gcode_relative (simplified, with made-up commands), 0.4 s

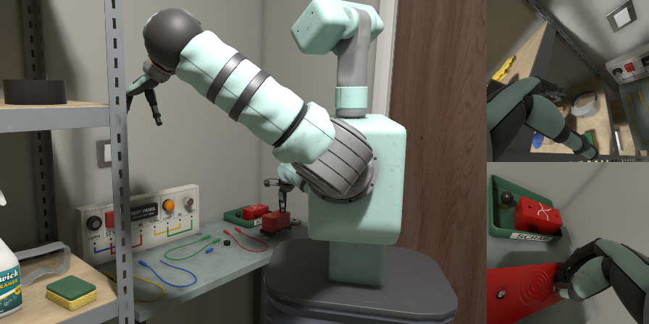R 211 -642 98, 0 0 -100, 15 -99 0, 19, tips 12 24 104, 18 55 105, 3 55 104. L 488 -22 479, 0 0 -100, -100 0 0, 81, tips 13 10 103, 18 -89 104, 3 -90 105. Base. Camera 36 862 564, 21 -96 -18, -98 -22 2

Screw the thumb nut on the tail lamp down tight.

T1 G91 G1 X0.6 Y-0.4 Z-0.2 A0.1 B0.1 C-14.4 S2.4
T1 M100 (thumb) 1.7 8.8 -5.9
T1 M100 (index) -0.2 -6.9 -2.9
T1 M100 (middle) -0.4 -4.5 -1.2
